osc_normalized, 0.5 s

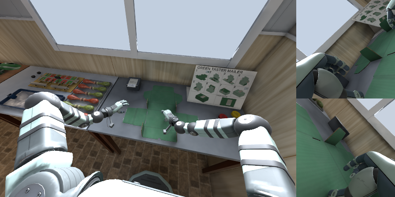R 548 -14 28, 35 22 -91, 77 49 41, 32, tips 13 9 105, 12 70 105, 5 37 62, -8 34 56. L 524 269 81, 50 -32 -80, -68 42 -60, 49, tips 13 -9 105, 18 -70 106, 4 -70 105, -10 -70 102. Base. Camera 129 17 697, 64 13 -76, 21 -98 0

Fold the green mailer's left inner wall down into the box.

[0.000, 0.000, 0.000, 0.000, 0.000, 0.000, 0.12, 0.000, 0.000, 0.000, 0.000, 0.000, 0.000, 0.000, 0.000, 0.000, 0.000, 0.000, 0.000, -0.032, 0.094, -0.085, -0.063, -0.121, -0.067, -0.21, 0.000, 0.000, 0.000, 0.000, 0.000, 0.000, 0.000, 0.000, 0.000, 0.000, 0.000, 0.000, 0.000, 0.000, 0.000]
